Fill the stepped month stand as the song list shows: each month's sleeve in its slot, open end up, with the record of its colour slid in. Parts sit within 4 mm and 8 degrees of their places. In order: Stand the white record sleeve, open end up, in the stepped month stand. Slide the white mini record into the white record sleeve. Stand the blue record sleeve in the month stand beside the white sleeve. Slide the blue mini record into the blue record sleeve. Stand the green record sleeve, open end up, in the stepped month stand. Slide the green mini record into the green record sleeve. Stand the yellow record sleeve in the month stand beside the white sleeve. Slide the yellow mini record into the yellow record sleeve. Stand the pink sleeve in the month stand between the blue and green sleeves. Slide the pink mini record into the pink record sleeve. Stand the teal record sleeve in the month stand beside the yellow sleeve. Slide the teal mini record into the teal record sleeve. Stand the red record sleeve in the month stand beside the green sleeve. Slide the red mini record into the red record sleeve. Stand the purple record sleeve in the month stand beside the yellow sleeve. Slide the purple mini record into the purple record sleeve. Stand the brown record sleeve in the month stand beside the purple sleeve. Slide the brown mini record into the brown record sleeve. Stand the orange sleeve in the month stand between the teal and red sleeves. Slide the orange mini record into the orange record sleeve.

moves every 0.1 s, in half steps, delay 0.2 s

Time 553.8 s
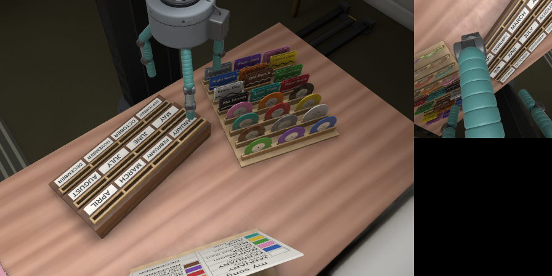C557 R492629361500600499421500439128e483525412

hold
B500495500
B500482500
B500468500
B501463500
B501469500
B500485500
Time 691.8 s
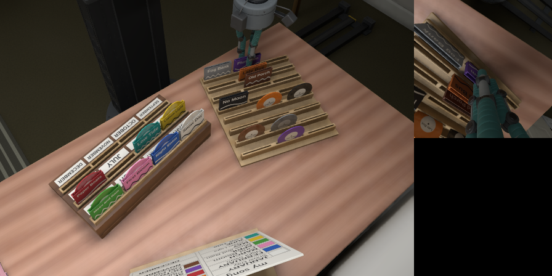C557 R529678429500600500465500594014e524545435

R500426500499494502500
R489412496499490502500
R474418483499486502500
R455446465499484502500
R432484451499484504500
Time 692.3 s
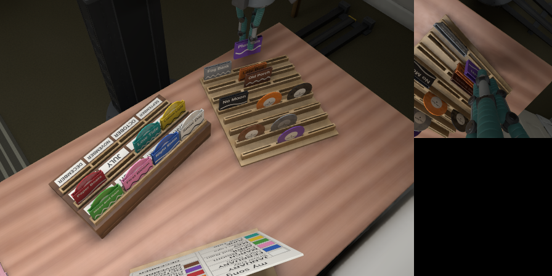C557 R527661428500600499460501592013e518533446

R420508443499484504500
R417516440499484502500
R417514441499484502500
R416514443499486504500
R416514443497486503500
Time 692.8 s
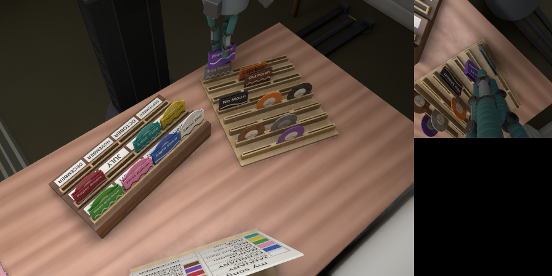C557 R508658414498600498446501584013e505529437

R418514442497484503500
R419514440497484501500
R417516440497484501500
R420520443497484503500
R427522449497484503500
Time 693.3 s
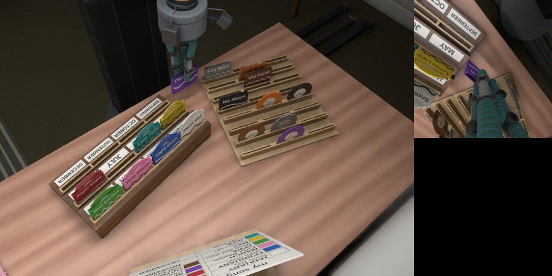C557 R485662398497600496435501576013e489532421

R442520459497486503500
R465520473497490501500
R483514488499494502500
R495506496
hold
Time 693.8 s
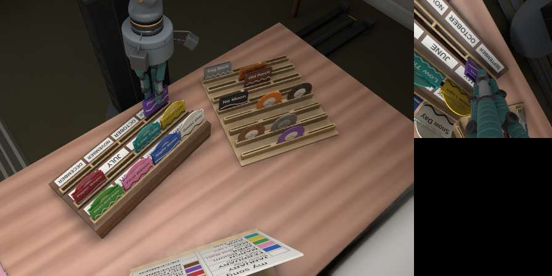C557 R469669387496600494426501567013e476538409

hold
hold
R502504501
R502510501
R501512503
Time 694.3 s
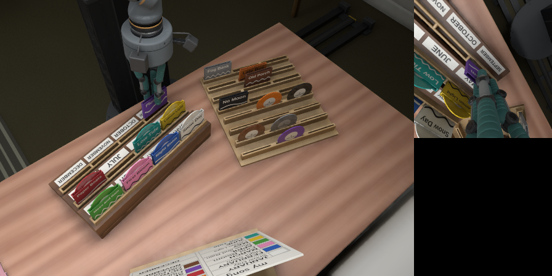C557 R469669387495600494425500566013e476539409

R501510503
R501510503501500498500
R502510501503500497500
R503512499506500496500
R499514497506500494500
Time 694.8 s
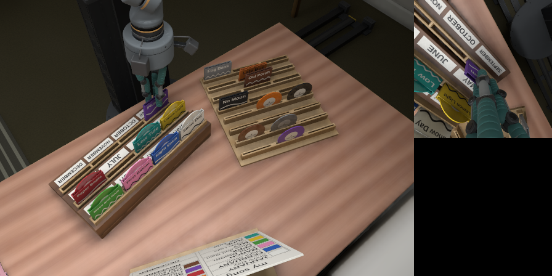C557 R469672388496600494425501566013e476541409

R499514497505500493500
R498510499504500495500
R498504499
hold
hold
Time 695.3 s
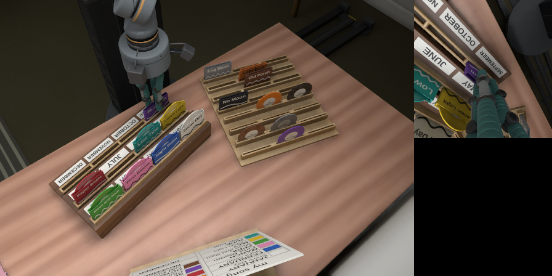C557 R469675387500600499425500566013e471542397

R499502502500500500512
hold
hold
hold
hold
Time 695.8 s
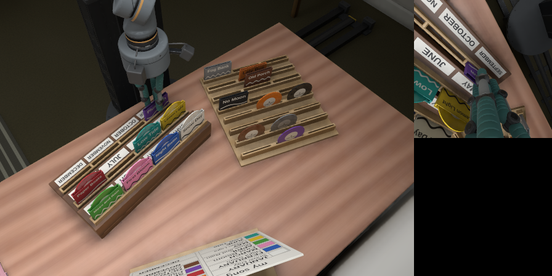C557 R469675387500600499425501566020e470542396

hold
R500496500
R500482500
R501470498
R501470498
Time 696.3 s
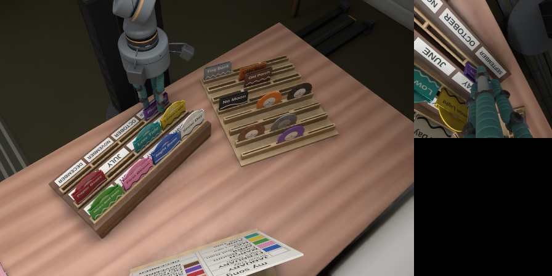C557 R469674387500600499425501566025e470542396

R500476500502502501500
R502478501e496478488
R504478499501502498500e492478487
R501480498e491478495
R503482499500502500500e494480494
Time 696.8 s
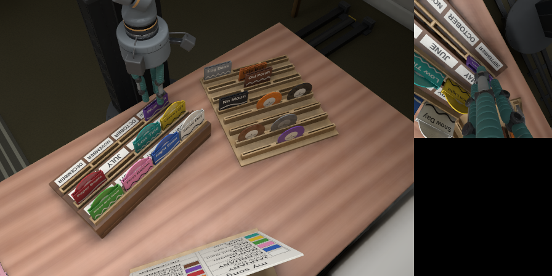C557 R470666387500600500426500567025e470535396

R501480503500504500500e492482506
R499480504e489482513
R510478501501502498500e496482518
R544472494501508498500e522480529
R579466485500512500500
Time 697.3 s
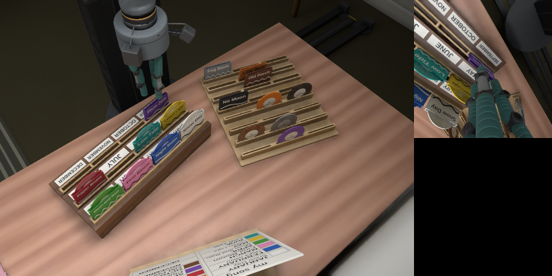C557 R470660386500600499428500569025e468529397

R601480478500514500500
R603502477502516501500
R604512475502516501500
R605512473500516500500
R606512475498516499500
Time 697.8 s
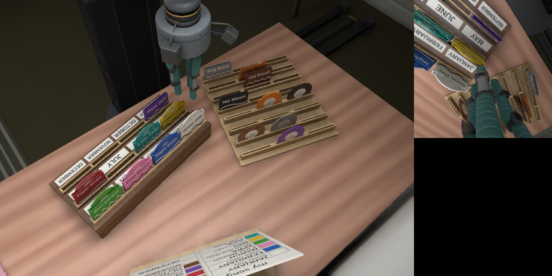C557 R493656382500600500437499578025e481527403

R606512475498516499500
R604512475498516499500
R604512475499516497500
R604512475499516497500
R604514475498514499500
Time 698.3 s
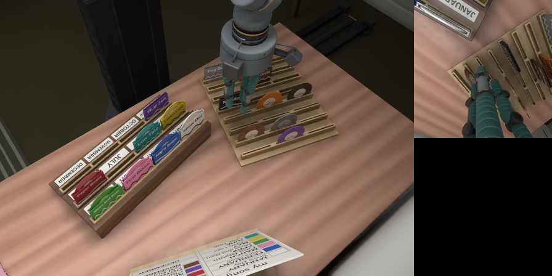C557 R522659375499600501450499587025e501536403

R600518475498514499500
R591520476499516497500
R563522482497512497500
R536520489497508497500
R515510494
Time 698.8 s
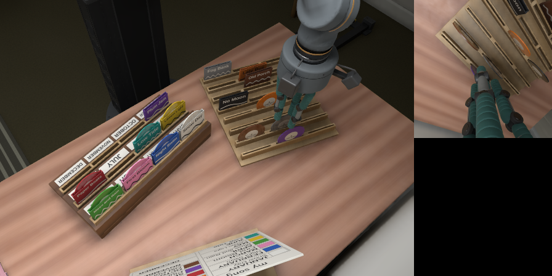C557 R549664369499600501463499593025e518552403

R503502497498502499500
hold
hold
R500506500
R500514500
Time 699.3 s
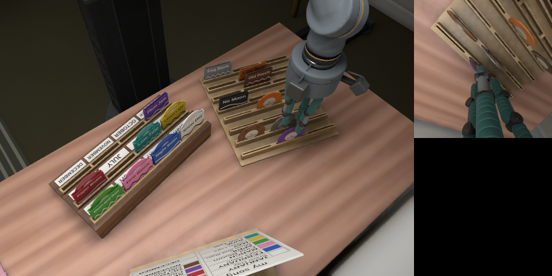C557 R552666368500600500466500594025e521556403

R500524500
R500530500
R500526500
R501516498
hold
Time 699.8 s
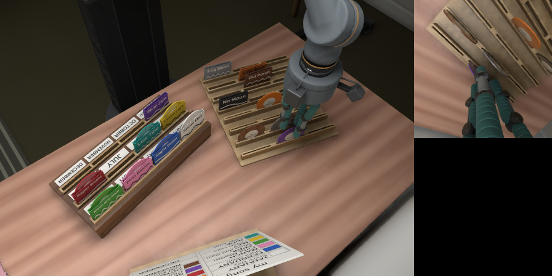C557 R551672368499600500466500594025e521559402

hold
hold
R500500500500500500481
hold
hold
hold
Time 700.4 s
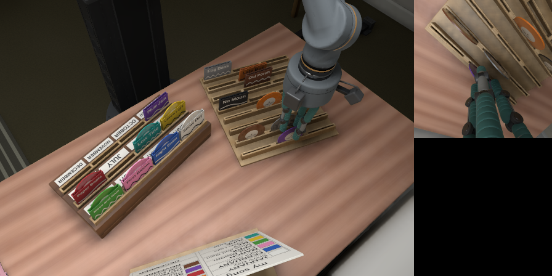C557 R552673368500600500466500594025e522561401

hold
hold
R500498500
R500484500500500500497
R499468502
